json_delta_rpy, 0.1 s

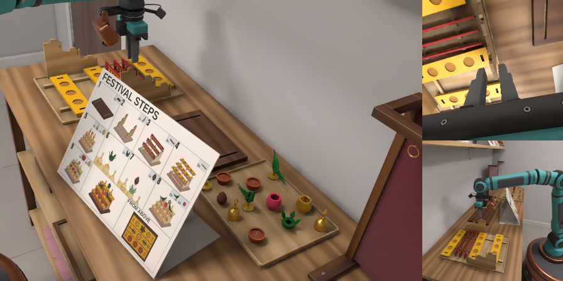R 604 490 942, 0 0 -100, 35 -94 0, 20. Base. Camera 520 -745 1543, 23 78 -59, 97 -21 10

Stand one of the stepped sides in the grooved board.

{"arm": {"position": {"x": -0.3, "y": 0.2, "z": -11.8}}}
